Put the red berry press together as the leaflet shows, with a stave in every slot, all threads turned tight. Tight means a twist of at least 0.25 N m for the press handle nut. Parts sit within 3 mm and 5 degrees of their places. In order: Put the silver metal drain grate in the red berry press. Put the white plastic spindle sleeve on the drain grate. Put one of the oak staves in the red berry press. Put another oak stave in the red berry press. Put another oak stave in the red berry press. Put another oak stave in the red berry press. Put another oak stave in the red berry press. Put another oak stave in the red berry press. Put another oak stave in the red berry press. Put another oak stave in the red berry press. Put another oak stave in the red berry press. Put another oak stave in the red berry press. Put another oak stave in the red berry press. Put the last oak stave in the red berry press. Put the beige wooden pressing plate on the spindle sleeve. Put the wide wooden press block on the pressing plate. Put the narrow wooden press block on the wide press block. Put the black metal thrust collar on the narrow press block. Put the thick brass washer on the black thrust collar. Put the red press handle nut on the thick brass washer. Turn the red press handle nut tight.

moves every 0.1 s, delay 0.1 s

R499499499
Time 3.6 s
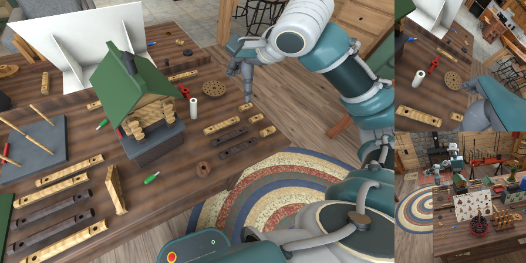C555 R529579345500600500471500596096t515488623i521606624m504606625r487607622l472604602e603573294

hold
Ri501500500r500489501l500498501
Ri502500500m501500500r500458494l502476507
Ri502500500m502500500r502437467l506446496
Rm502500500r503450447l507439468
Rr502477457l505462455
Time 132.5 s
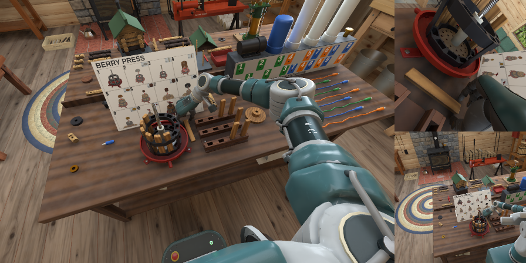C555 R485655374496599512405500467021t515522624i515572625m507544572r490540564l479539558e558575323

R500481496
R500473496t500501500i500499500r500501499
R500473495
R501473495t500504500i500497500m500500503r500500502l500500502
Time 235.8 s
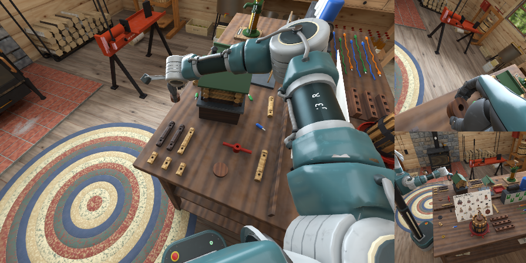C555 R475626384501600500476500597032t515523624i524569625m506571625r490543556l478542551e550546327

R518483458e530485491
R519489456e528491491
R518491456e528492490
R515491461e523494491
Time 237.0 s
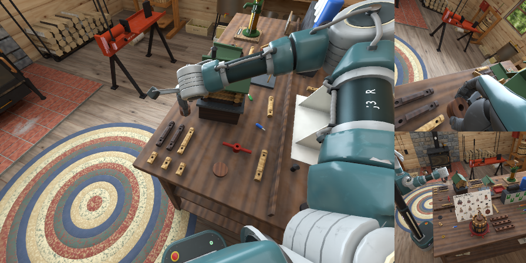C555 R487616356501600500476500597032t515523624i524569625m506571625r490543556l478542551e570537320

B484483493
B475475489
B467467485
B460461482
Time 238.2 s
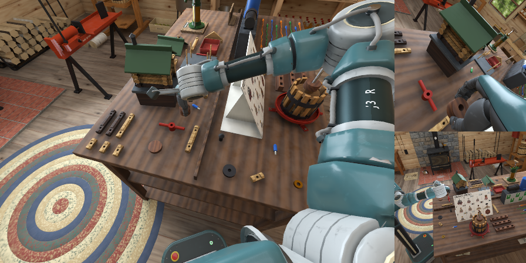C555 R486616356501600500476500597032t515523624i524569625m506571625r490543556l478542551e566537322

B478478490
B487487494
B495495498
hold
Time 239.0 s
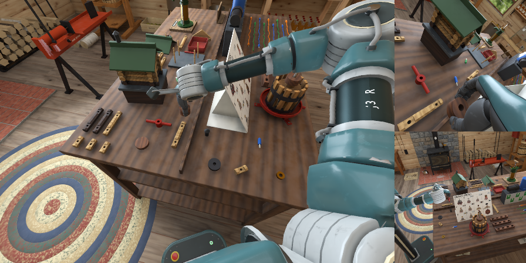C555 R487616356501600500476500597032t515523624i524569625m506571625r490543556l478542551e570537320

hold
hold
R499497499
R502486498
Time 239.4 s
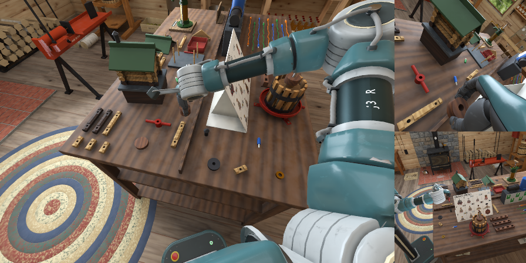C555 R487616356501600500476500597032t515523624i524569625m506571625r490543556l478542551e570537320

R506472496
R516465491
R527464486e534485478
R538470482
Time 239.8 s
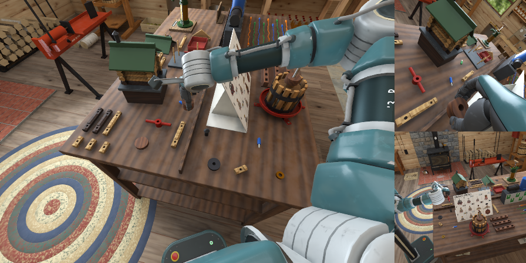C555 R492605354501600500476500597032t515523624i524569625m506571625r490543556l478542551e575533316

R543477481
R546482484
R547482490
R547484499
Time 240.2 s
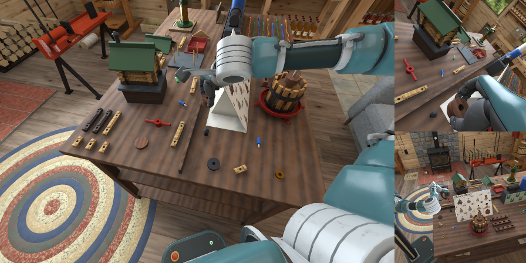C555 R510595348501600501476500597032t515523624i524569625m506571625r490543556l478542551e593533303

R548486507e534519463
R547489515e529519466
R545491521e522518472
R544492525500500500500e516517478
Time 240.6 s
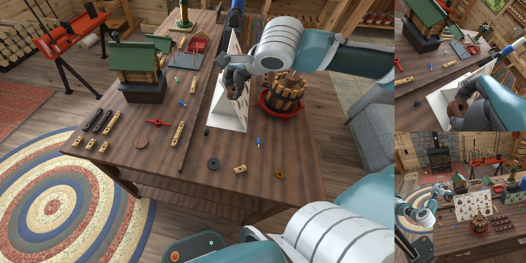C555 R530590352501600500476500597032t515523624i524569625m506571625r490543556l478542551e608540288

R544492527e511514483
R544493527e508511487
R544492527e505507491
R543492527
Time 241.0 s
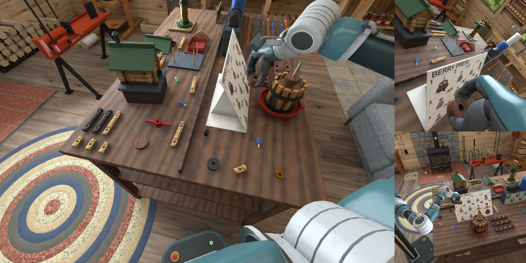C555 R549587364501600500476500597032t515523624i524569625m506571625r490543556l478542551e612546281

R543492527
R543492527
R544493527
R543492527
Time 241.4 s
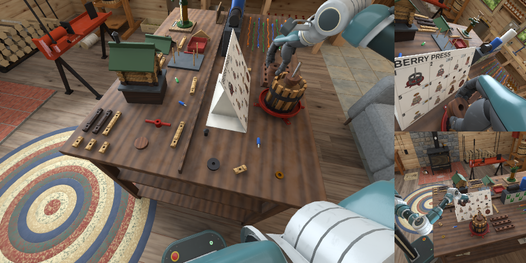C555 R568584376501600500476500597032t515523624i524569625m506571625r490543556l478542551e613547279

R543492527
R543492527e492489512
R544492527
R543495526
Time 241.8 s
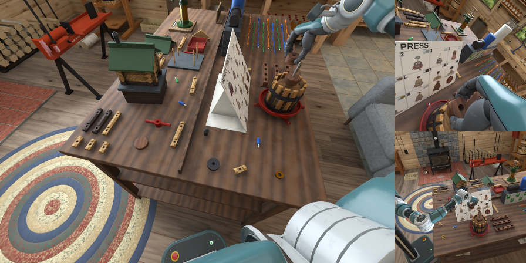C555 R586581388501600500476500597032t515523624i524569625m506571625r490543556l478542551e611544283

R539501523
R527511515i499490498m500490496
R513517507
R503513501
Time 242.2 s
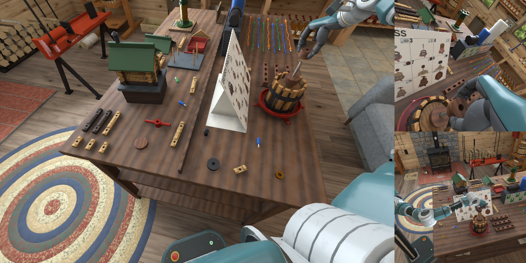C555 R601584396500600500476500597032t515523624i524569625m506570625r490543556l478542551e606542290

hold
hold
R499499498
R499500498
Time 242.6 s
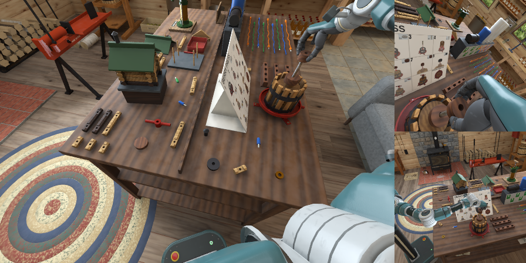C555 R601586397501600500476500597032t515523624i524569626m506570625r490543556l478542551e606543291

R499502498500500502500
R499504498499500503500
R500504498
R499503498500500501500
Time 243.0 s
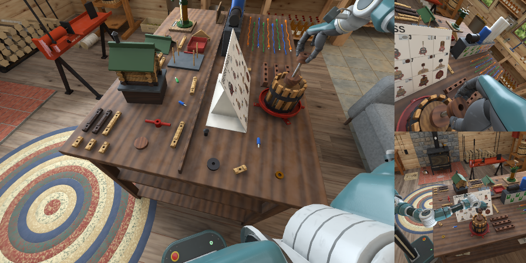C555 R601588397498600499476500597032t515523624i524569626m506570625r490543556l478542551e606543291

R498502498
R498503498
R499504498
R499504498
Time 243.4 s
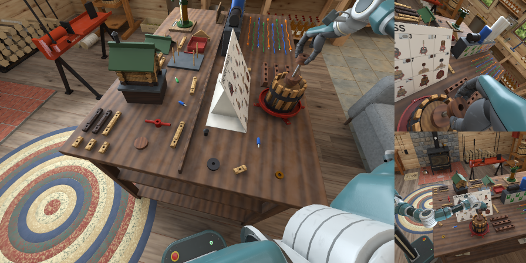C555 R601589397497600500476500597032t515523624i524569626m506570625r490543556l478542551e606544291

R499503498
hold
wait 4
R498498497
Rt503520495
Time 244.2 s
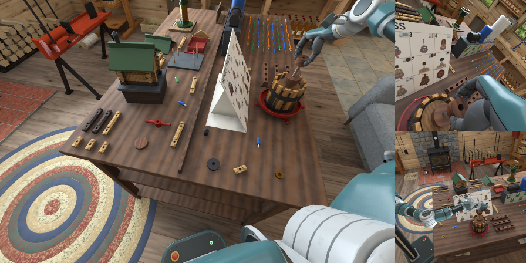C555 R601591397497600500476500597032t515523624i524569626m506570625r490543556l478542551e606544291

hold
hold
R499512498
R498524498
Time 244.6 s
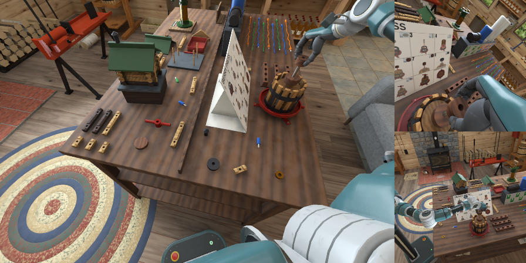C555 R601591397497600500476500597032t516523624i524569626m506570624r490543556l478542551e606544291

R499530498
R499528498t501515497i499492498m500493498e498504503
R499521498t500505499i500497499m500497499
R498512498t500499500i500501500m500501500
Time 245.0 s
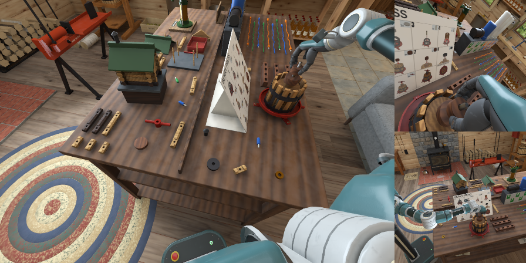C555 R601602397497600499476500597032t516523624i524569626m506570624r490543556l478542551e606547291

Rt500499500i500502500
R499501497t500499500i500502500m500502500
Rt500498500i500502500m500502500
R499499498t500495500i500507500m500506500r500499501l500499501
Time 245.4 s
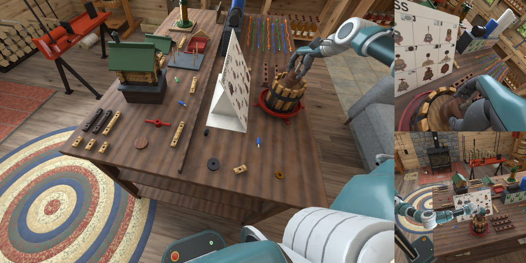C555 R601606396497600500476500597037t516520625i525571625m506573625r490543556l478542551e606547291

Rt500496500i499506500r500497503
Rt499497500m500503500r500498506l501498505
R499497498r500499504l501499504
R499486498500498500500t499494500i500506500m500505501r500500503l501498504
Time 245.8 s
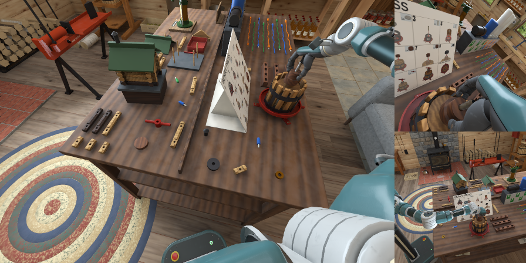C555 R601606397497600500476500597046t515516625i524577626m506578625r490540560l478540554e606547291

R499471498500496500500t500489500i500511500m500511501r500500502l501499503
R497457497500493500500m500510500r500500502
R495451494500491500500r500500502
R486461483500491500500r500500502l500500502
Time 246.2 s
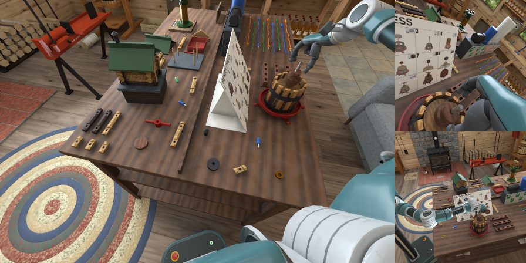C555 R600593396497600499469500595066t515506625i524587626m506588625r490540563l479538557e606545291

R476478470500491499500r500500502
R469497461500491500500r500500502
R466509459500491500500l500501501
R465517460500491500500
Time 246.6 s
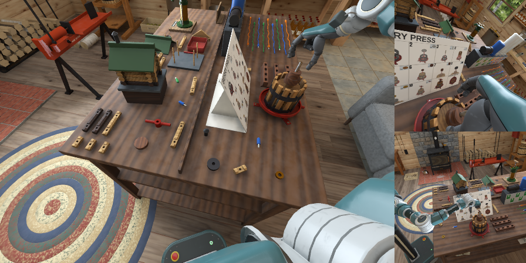C555 R590586384498600500457500590068t515505624i524588626m506589625r490540566l479538559e611546284

R465517460500491500500
R465517460499491500500
R466517459499491500500
R466518460500491500500
